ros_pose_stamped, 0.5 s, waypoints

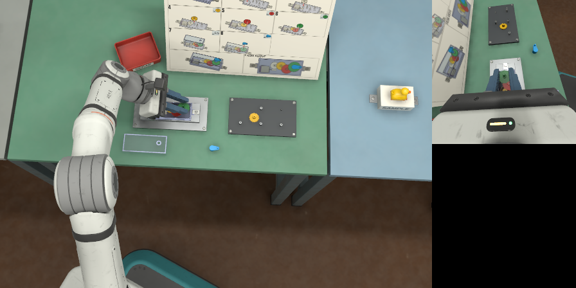R 624 176 58, 30 -64 -71, -90 -43 0, 20. Camera 281 -100 1291, 23 12 -97, 48 -88 1
pose: {position: {x: 0.6243, y: 0.1761, z: 0.0582}, orientation: {x: 0.780, y: -0.495, z: 0.324, w: 0.204}}
gripper: {position: 0.0201}

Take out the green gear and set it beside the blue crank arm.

pose: {position: {x: 0.6244, y: 0.1761, z: 0.0542}, orientation: {x: 0.778, y: -0.493, z: 0.329, w: 0.207}}
gripper: {position: 0.0001}
